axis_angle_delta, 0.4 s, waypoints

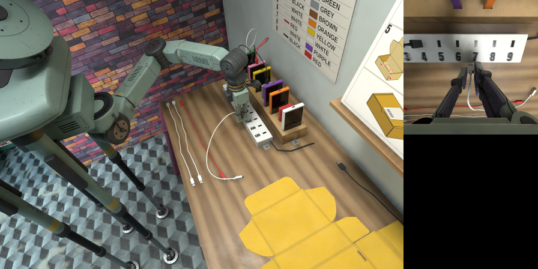R 699 -38 77, 0 0 -100, 0 -100 0, 14. Base. Camera 497 -696 798, 3 66 -75, 94 -28 -20

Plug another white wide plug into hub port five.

position: -0.2 0.0 0.8; rotation: -0.38 0.92 0.12 0.1; gripper: 0.5
base: 0.0 0.0 0.0
